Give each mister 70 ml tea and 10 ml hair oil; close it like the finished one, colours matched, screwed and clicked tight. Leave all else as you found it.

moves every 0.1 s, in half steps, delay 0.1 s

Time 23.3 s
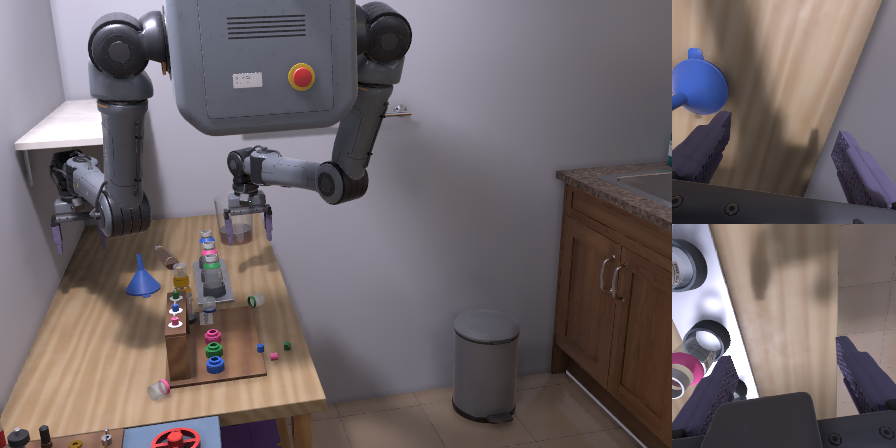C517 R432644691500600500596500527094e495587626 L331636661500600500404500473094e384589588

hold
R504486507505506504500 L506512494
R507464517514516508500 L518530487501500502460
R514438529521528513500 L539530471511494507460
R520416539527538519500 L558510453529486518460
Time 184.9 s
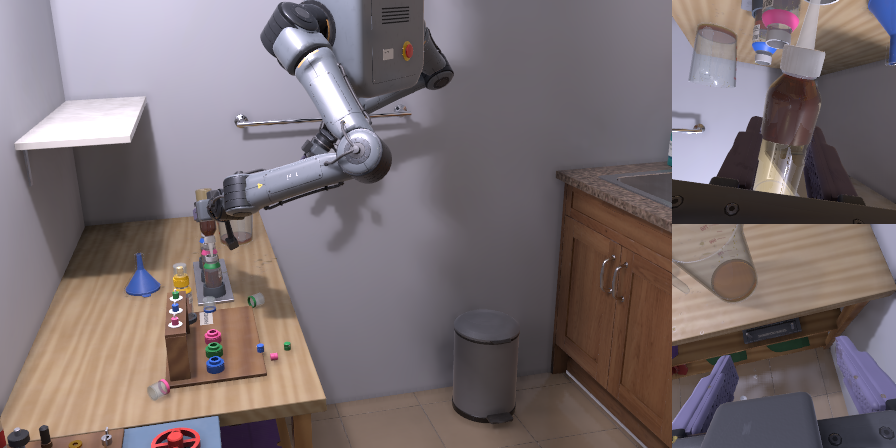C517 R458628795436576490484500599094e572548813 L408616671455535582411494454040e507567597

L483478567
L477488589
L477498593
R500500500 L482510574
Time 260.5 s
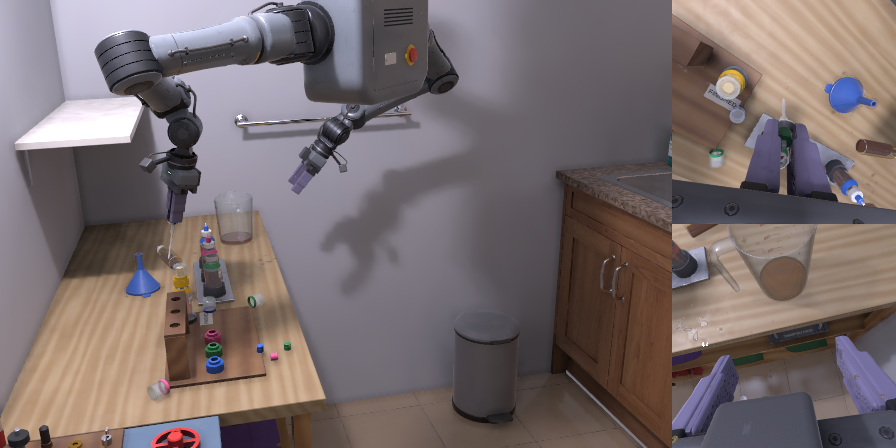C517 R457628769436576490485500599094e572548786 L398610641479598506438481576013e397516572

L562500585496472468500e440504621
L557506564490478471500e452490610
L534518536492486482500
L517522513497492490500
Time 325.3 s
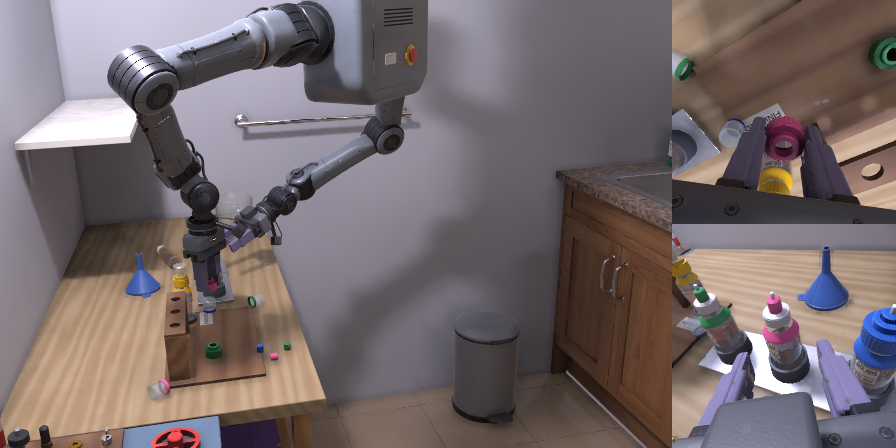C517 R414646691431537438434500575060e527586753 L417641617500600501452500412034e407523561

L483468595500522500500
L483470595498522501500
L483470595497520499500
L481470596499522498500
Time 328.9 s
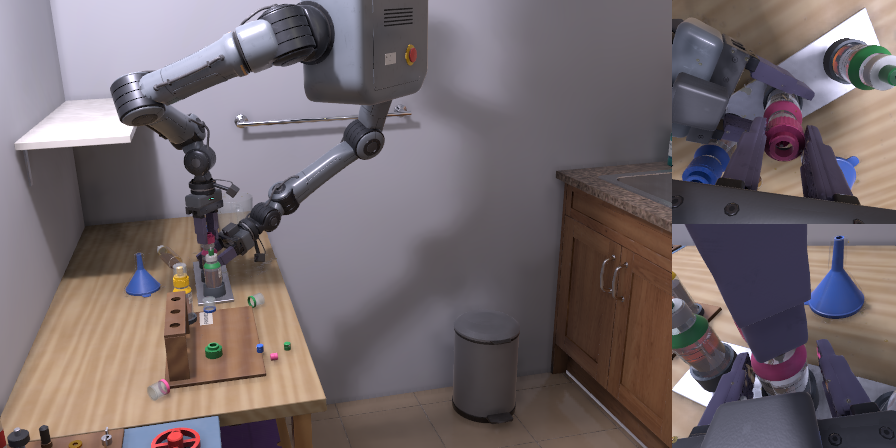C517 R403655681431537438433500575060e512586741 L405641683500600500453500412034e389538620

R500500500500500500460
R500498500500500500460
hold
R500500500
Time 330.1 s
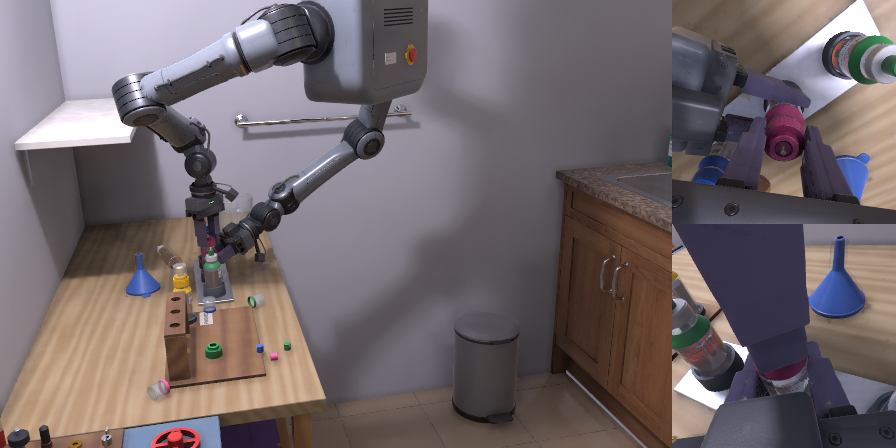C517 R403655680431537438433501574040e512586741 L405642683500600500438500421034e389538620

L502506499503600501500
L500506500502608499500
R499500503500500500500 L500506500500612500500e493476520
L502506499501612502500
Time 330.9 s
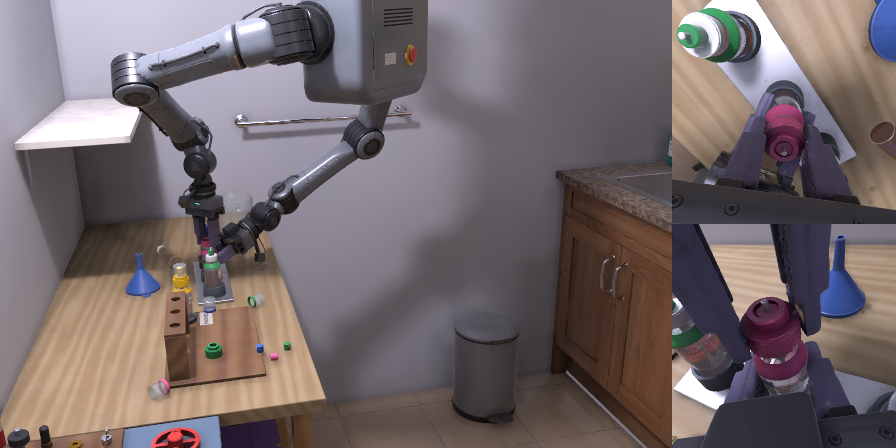C517 R403655680431538438433500574040e512586741 L405642683500600500421500562034e387527627

L502506499502614499500
L503506498502612499500e500500500
L503506498500612500500e501504502
L503506498500612500500e501506497
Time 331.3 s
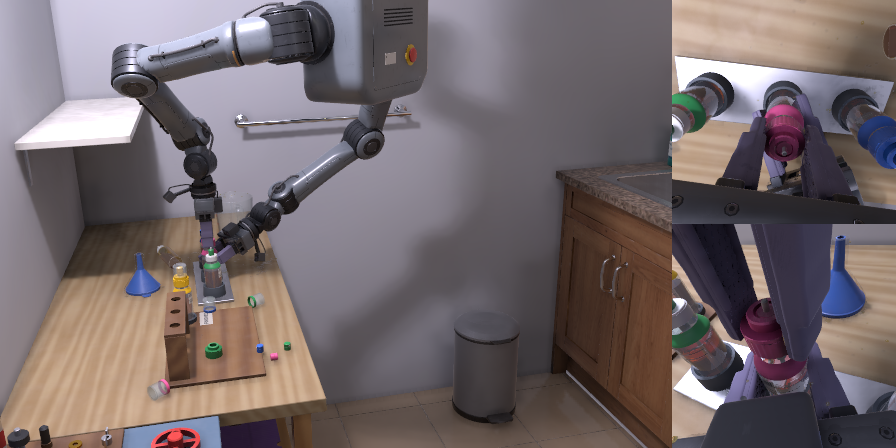C517 R403655680431537438433500574040e512586741 L405642683500600500493500600034e386524630

L503506498501612497500e501504497
L503506498499612498500e500500500
L503506498500612500500e501506497
L502506496500614500500e501506497
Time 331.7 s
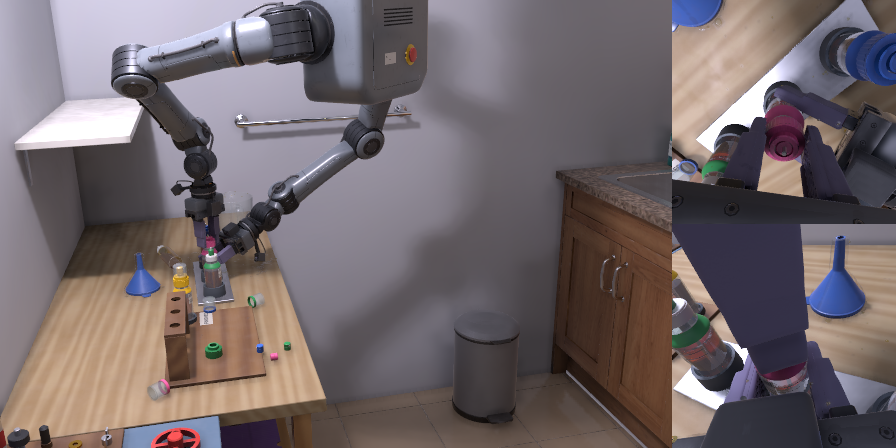C517 R403655680431537438433500574040e512586741 L405643683500600500577500564034e386524630

L502506496499612498500e500502500
L501506497499612498500e500502500
L502506496500612500500e501502502
L502506496500612500500e501502502
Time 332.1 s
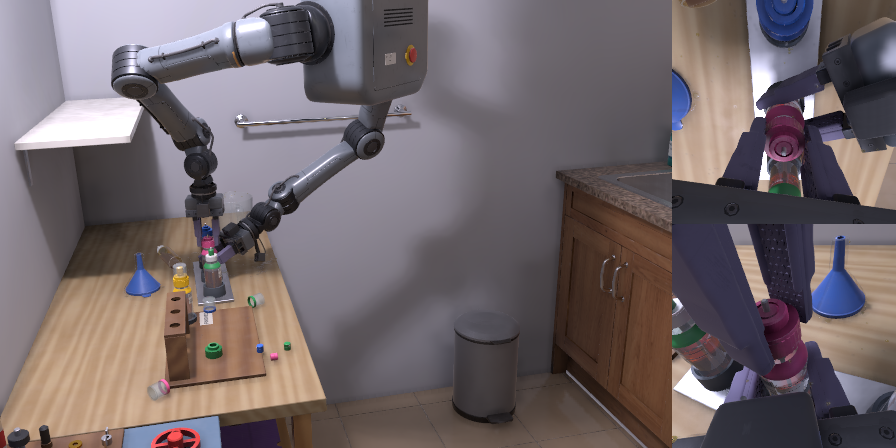C517 R403655680431537438433500574040e512586741 L405643683500600500600500495034e386524630

L501506497500614500500e501504497
L501506497500612500500e501502502
L501506497500604500500
L501506497500594500500
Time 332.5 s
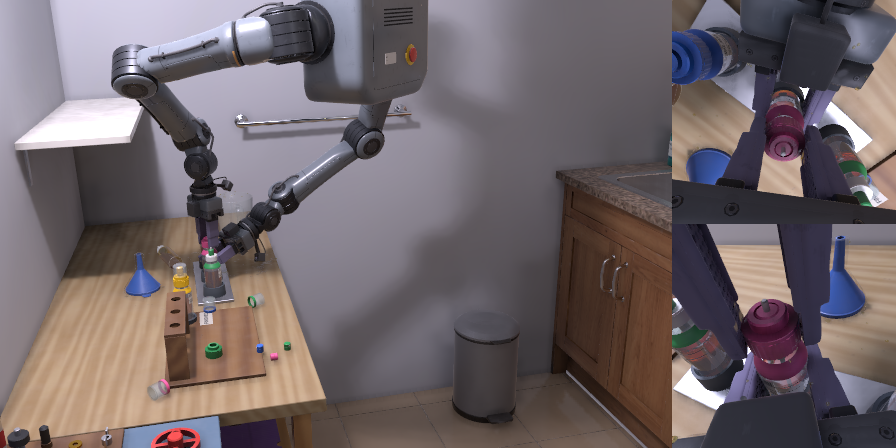C517 R403655680431537438433500574040e512586741 L405643683500600500555500416034e386523631

L501506497500578500500
L501506497500560500500
L501506497500534500500
hold
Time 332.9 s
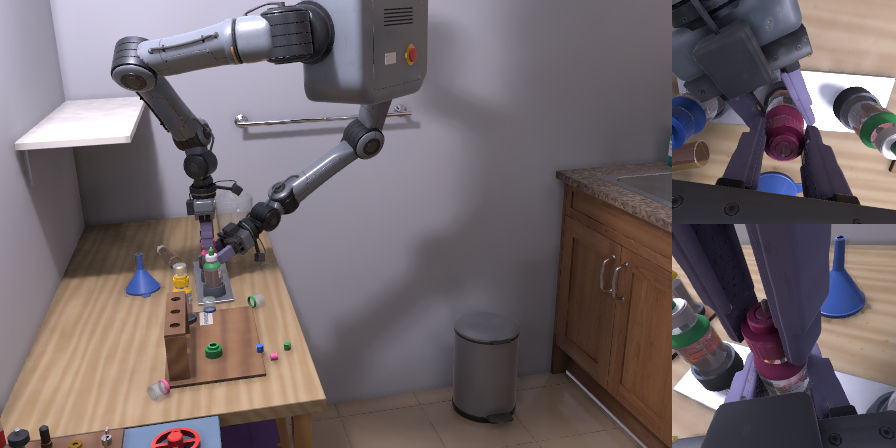C517 R403655680431538438433500574040e512586741 L405643683500600500506500400034e386520634

hold
hold
hold
L501506497500502500511
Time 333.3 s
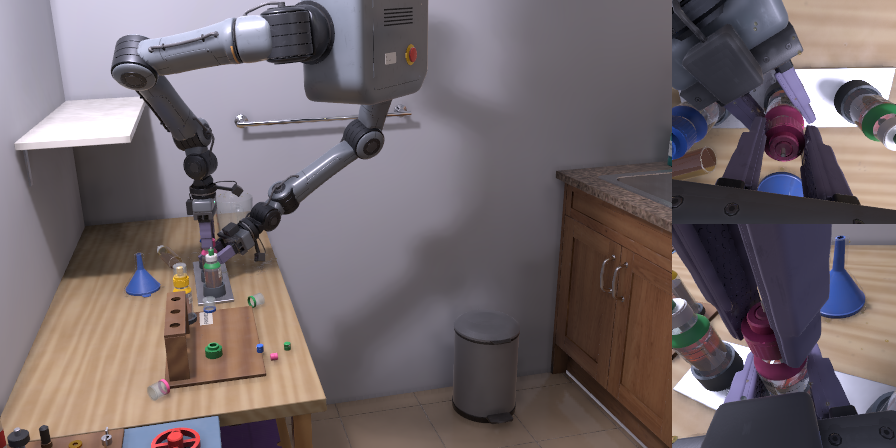C517 R403655680431538438433500574040e512586741 L405643683500600500504500400034e386520634

hold
hold
hold
hold
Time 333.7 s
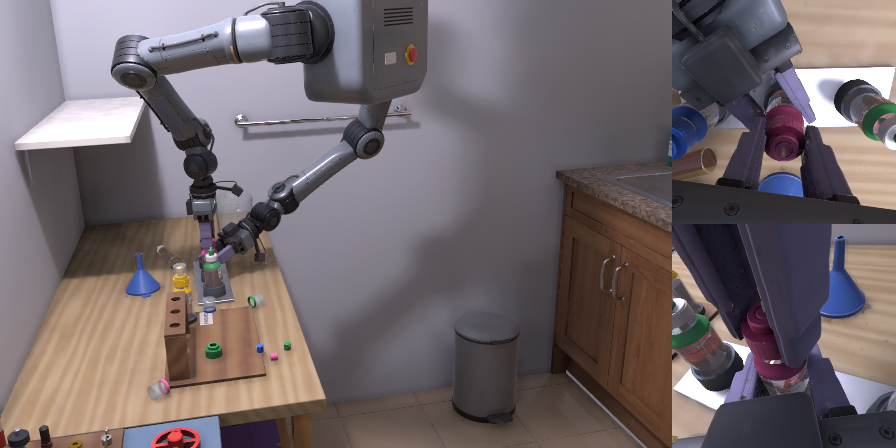C517 R403655680431537438433500574040e512586741 L405643683500600500504500400034e386520634

L501502502500500500500
L499498503500496500500
L500496500500478500500
L500494500500454500500
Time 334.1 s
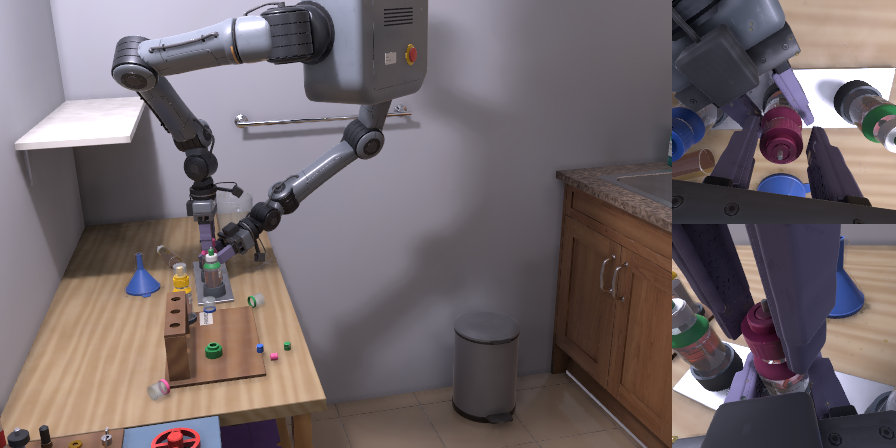C517 R403655681431537438433500574040e512586741 L405644683500600500505500400045e386520635

L500496500500432500500
L500500500500416500500
L500502500500406500500
L500500500500402500500
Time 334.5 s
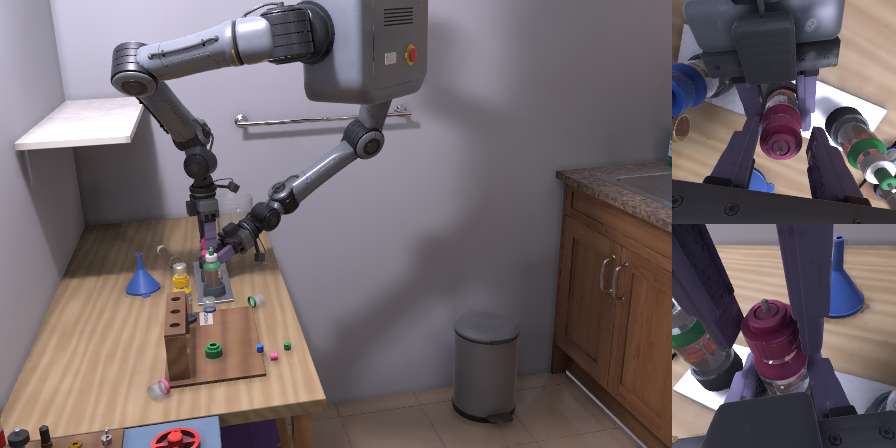C517 R403655681431537438433500574040e512586741 L405643683500600500551500414045e386524630

L500500500500400500500
L500500500498400501500
L501500502498400501500
L501500502500400500500
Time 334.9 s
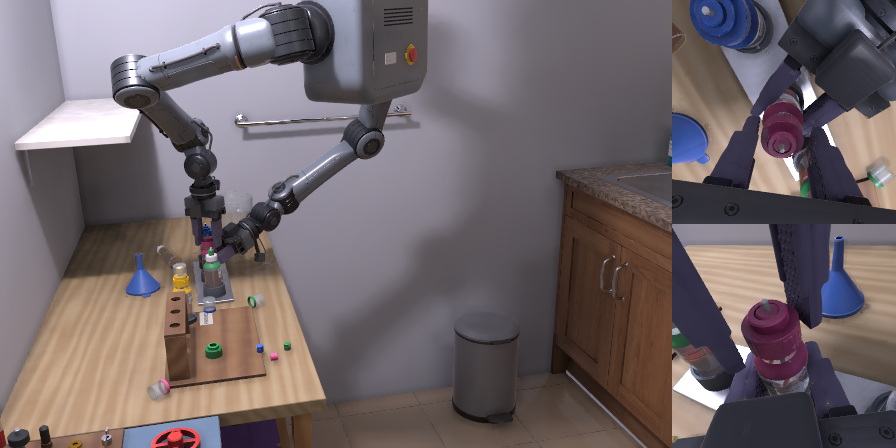C517 R403655681431537438433500574040e512586741 L405643683500600500596500473045e387530626

L500502500500400500500
L500502500500400500500e506520485
L500500500500400500500
L500500500500400500500
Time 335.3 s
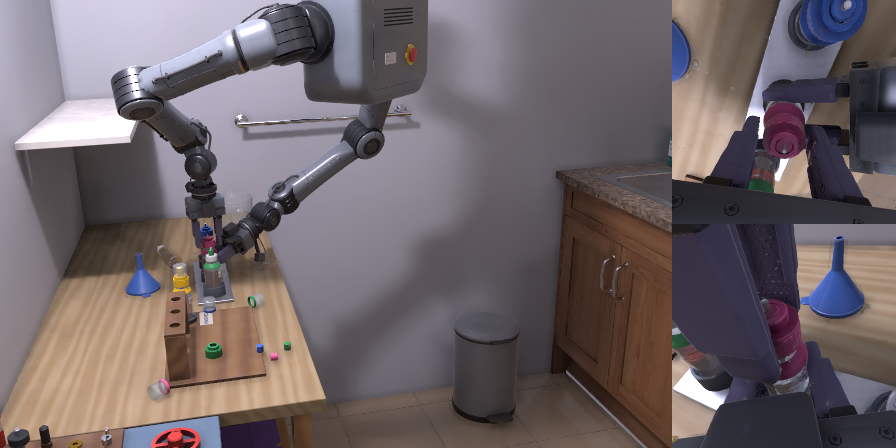C517 R403655681431537438433500574040e512586741 L406643683500600500583500556045e389536621

L500500500500400500500
L500500500500400500500
L500500500500400500500
L500500500500400500500e506514494
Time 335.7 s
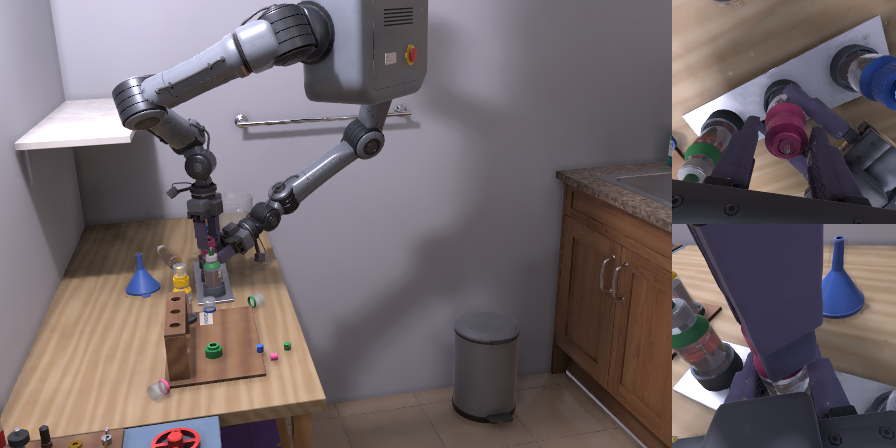C517 R403655681431537438433500574040e512586741 L405643683500600500521500598045e391542618

L500500500498400501500
L500500500498400501500
L501502502500404500500
L498500501500410500500
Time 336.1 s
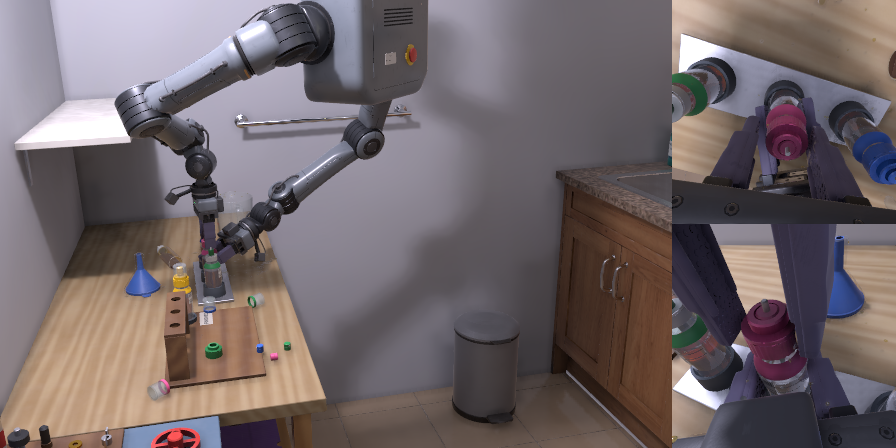C517 R403655681431537438433500574040e512586741 L406643683500600500448500585045e393545616

L500500500500424500500
L500500500500442500500
L500500500500468500500
hold
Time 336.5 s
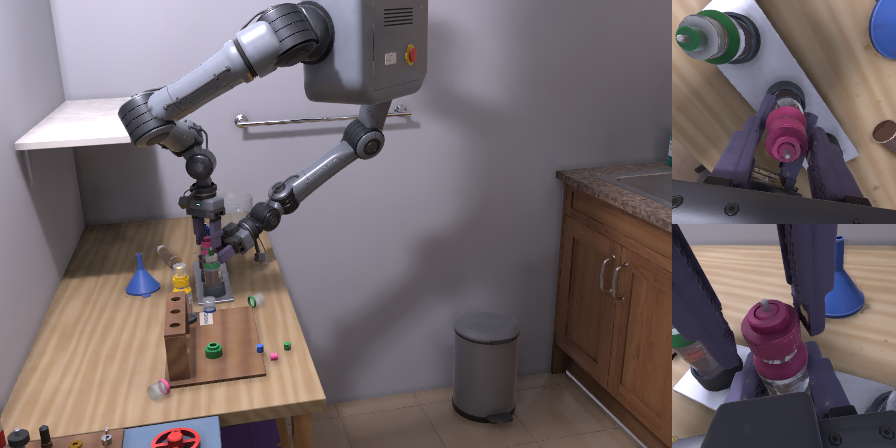C517 R403655681431537438433500574040e512586741 L405643683500600500412500548045e394548615

hold
hold
hold
L501500502500500500460
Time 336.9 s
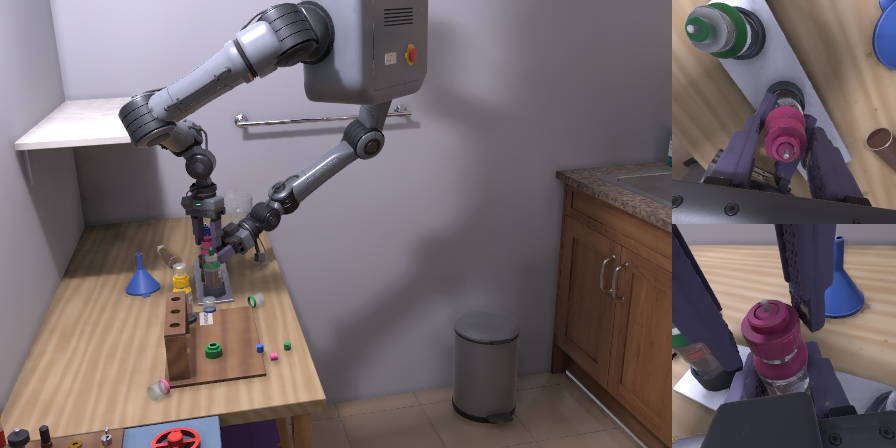C517 R403655681431537438433500574040e512586741 L405643683500600500412500547045e394548615

L501500502500500500460
L500500500500500500460
hold
L502500499500500500465
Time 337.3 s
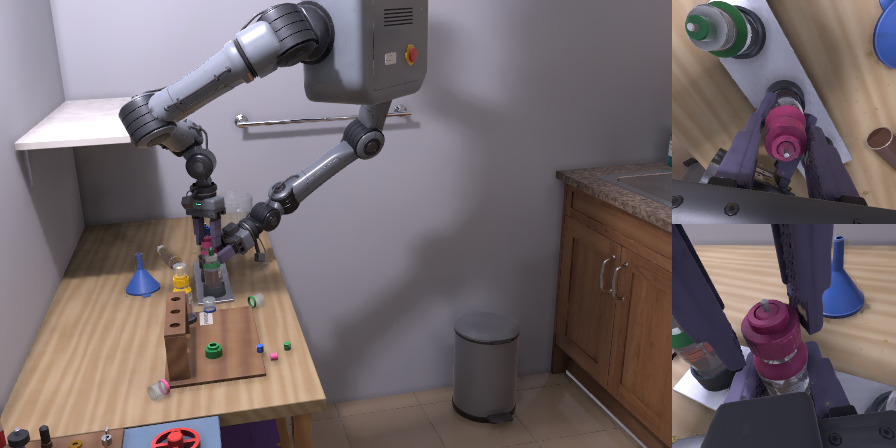C517 R403655680431537438433500574040e512586741 L405643683500600500412500547035e394548615

hold
L502500499499506498500
L502500499499526498500
L502500499500548500500
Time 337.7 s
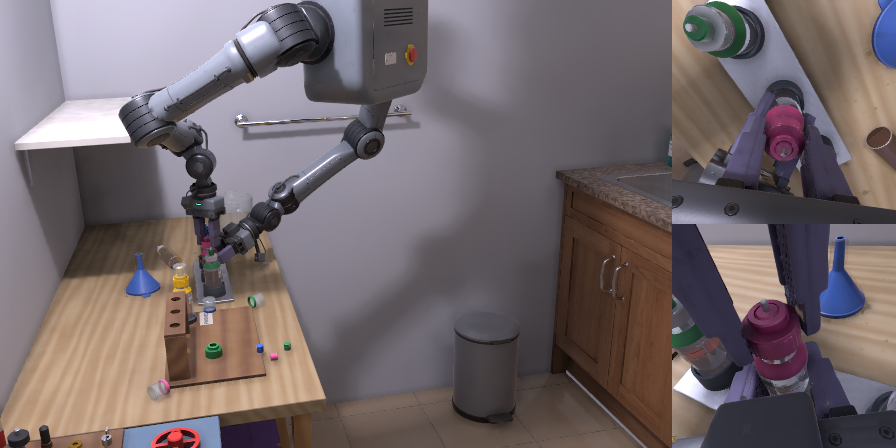C517 R403655680431537438433500574040e512586741 L405643683500600500414500551034e394548615

L502500499500570500500e490482506
L502500499499588498500
L502500499499596498500
L502500499500600500500
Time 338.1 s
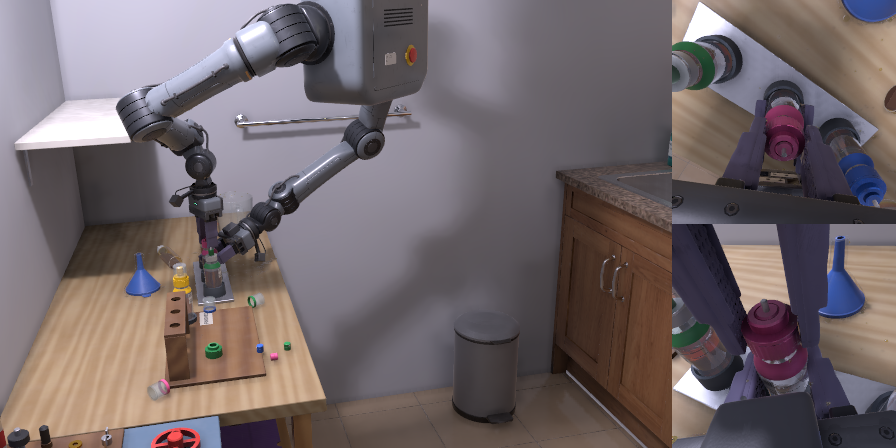C517 R403655680431537438433500574040e512587741 L405643683500600500454500589034e392544617

L502500499500602500500
L502500499499602498500e491476512
L502502499499602498500
L501502497500602500500
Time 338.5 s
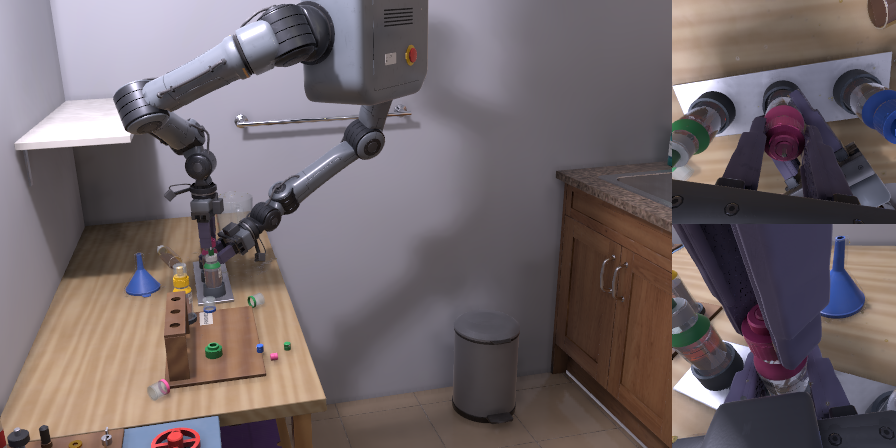C517 R403655680431537438433500574040e512586741 L405643683500600500528500596034e390540619

L501500497500602500500
L501502497500600500500e491474517
L501502497500600500500
L501502497500602500500
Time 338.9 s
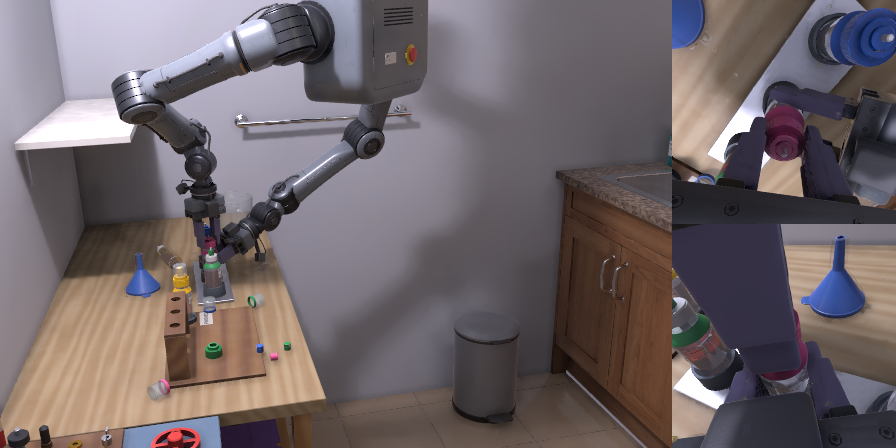C517 R403655680431538438433500574040e512586741 L405643683500600501587500549034e388534622

L501502497498602501500
L501502497498600501500
L501502497500600500500
L501502497500600500500
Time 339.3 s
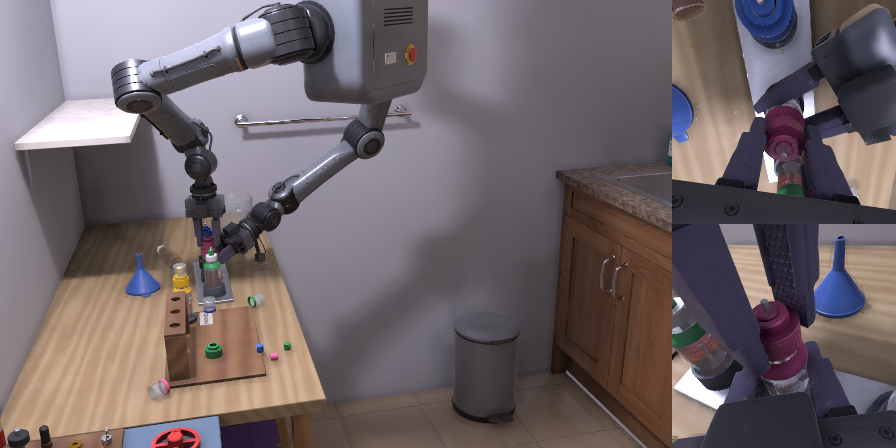C517 R403655680431537438433500574040e512586741 L405643683500600500599500484034e387531625

L501502497500602500500
L501502497500600500500e496470525
L501502497500596500500
L501502497498590501500
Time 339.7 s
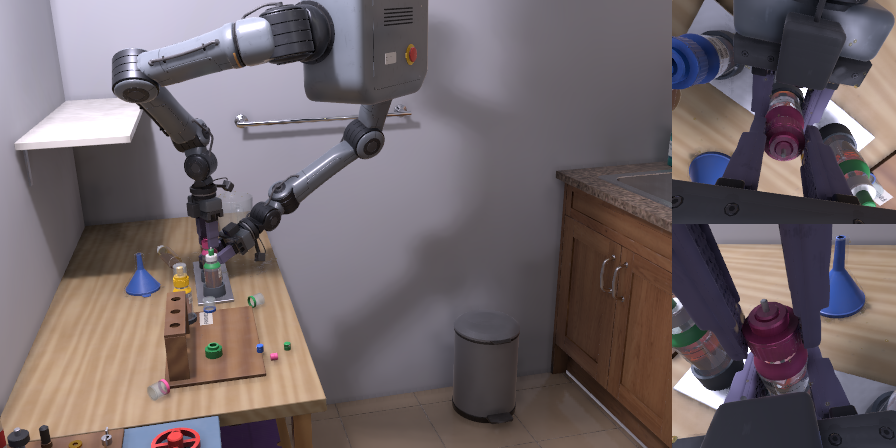C517 R403655680431538438433500574040e512586741 L405643683500600501553500415034e386524631

L499502498500576500500
L499502498500556500500
L499502498500530500500
hold
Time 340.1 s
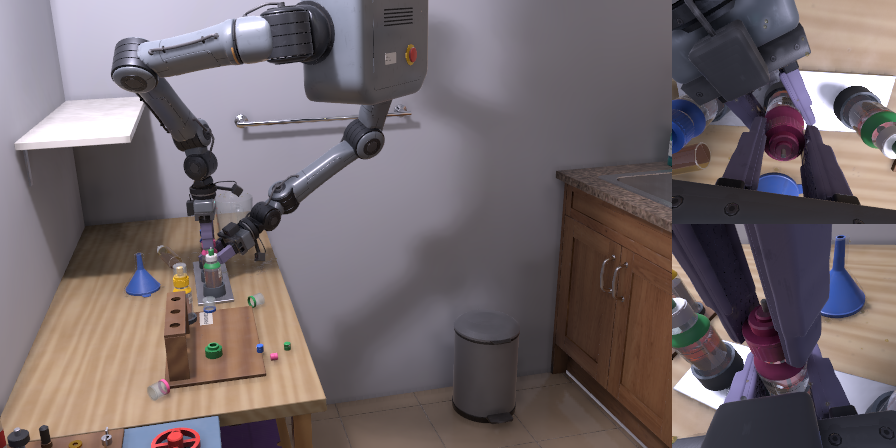C517 R403655680431538438433500574040e512586741 L405643683500600500505500400034e386520634

hold
hold
hold
L499500498500498500511
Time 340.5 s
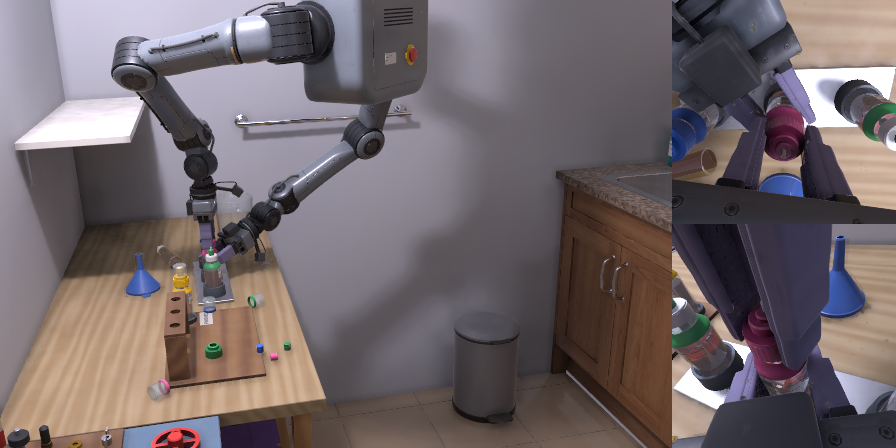C517 R403655680431538438433500574040e512586741 L405643683500600500503500400034e386520634

hold
hold
hold
hold
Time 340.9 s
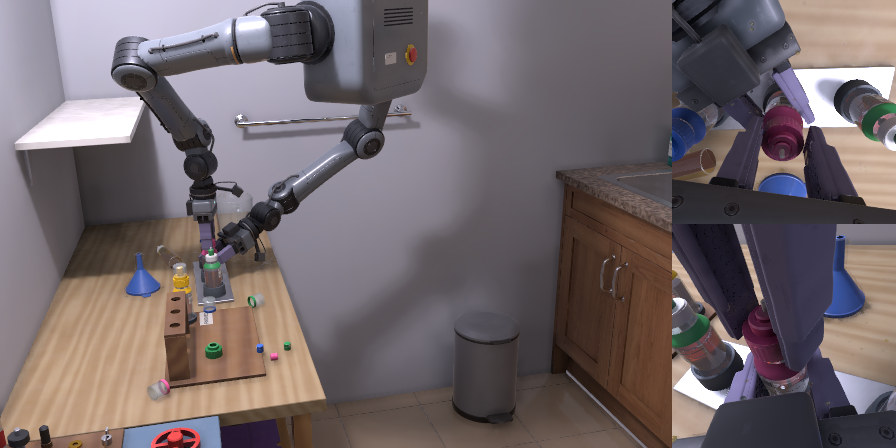C517 R403655681431537438433500574040e512586741 L405643683500600500503500400045e386520634

hold
L501500502500494500500
L500500500500472500500
L500498500500448500500
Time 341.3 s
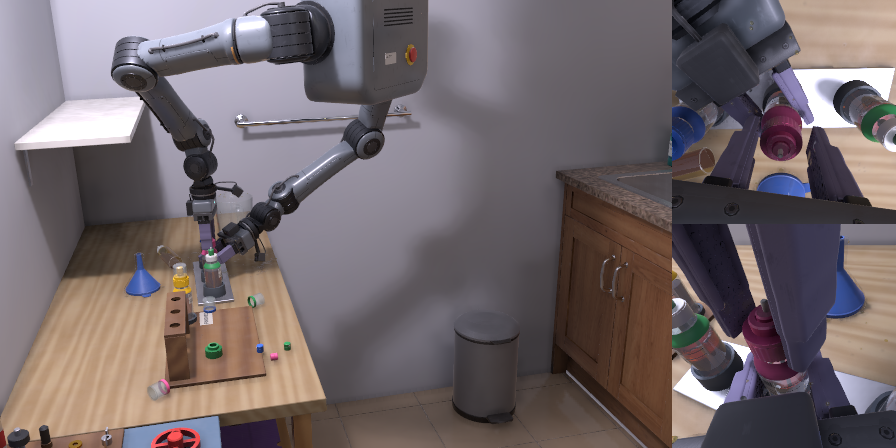C517 R403655681431537438433500574040e512586741 L406643683500600500505500400045e386521634

L500498500500428500500
L500500500500414500500
L498500501498404501500
L500500500498402501500
